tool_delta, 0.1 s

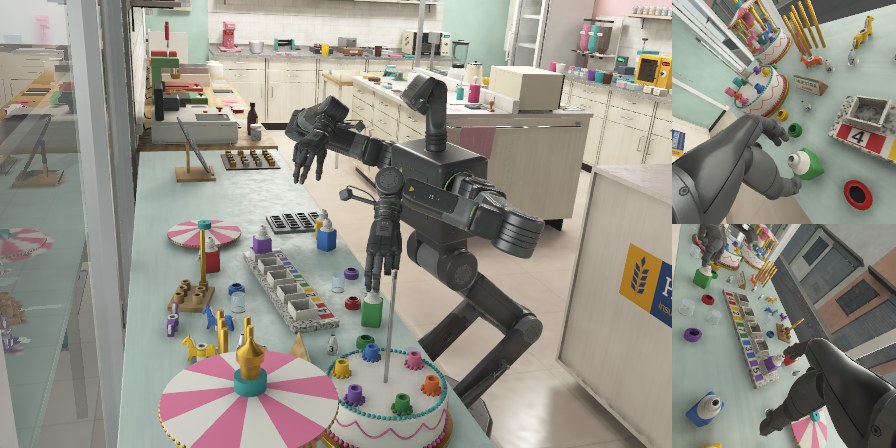R -53 507 1743, -15 98 -12, -43 -17 -89, 96, tips 15 -12 123, 23 106 124, 6 106 125, -10 40 66, -21 39 60. L 116 612 1306, 1 100 0, 16 0 99, 57, tips 15 -11 124, 24 -83 126, 7 -83 125, -10 -40 66, -21 -39 60. Base. Camera 724, 2 35 94, 100 -5 0

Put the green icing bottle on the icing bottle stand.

R521489494510505511500t500500500i499500500m499500500r500500500l500500501 L500500500500500500501t500499500i500500500m500501500r500500500l500500500 B500500500
